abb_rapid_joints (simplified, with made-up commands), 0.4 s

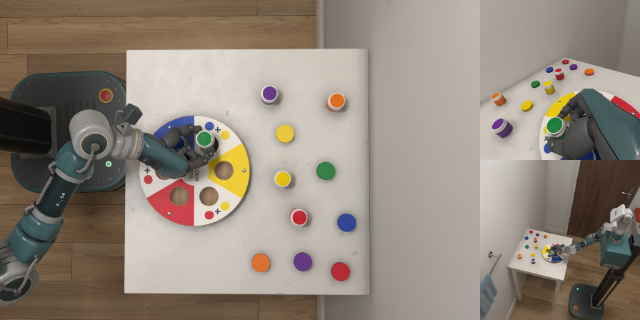R joints 8 31 -43 124 -23 -82 127, 494 -98 68, 63 38 -67, 50 -87 -3, 19, tips 15 22 124, 15 67 125, 7 45 63, -10 42 56, -22 41 51. Torso joints 695. Camera 589 -172 1052, -2 3 -100, 100 -4 -3
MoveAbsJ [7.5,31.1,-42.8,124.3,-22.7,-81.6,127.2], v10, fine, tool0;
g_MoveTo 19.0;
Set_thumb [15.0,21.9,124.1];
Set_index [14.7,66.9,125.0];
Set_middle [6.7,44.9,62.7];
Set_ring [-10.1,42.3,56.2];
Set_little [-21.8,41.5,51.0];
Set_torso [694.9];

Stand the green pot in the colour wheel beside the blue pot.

MoveAbsJ [7.0,31.5,-41.8,123.8,-22.7,-81.0,127.8], v30, fine, tool0;
g_MoveTo 3.9;
Set_thumb [16.8,39.7,120.1];
Set_index [17.2,50.1,120.1];
Set_middle [6.8,44.9,62.6];
Set_ring [-10.1,43.3,55.7];
Set_little [-21.3,41.4,50.9];
Set_torso [694.0];
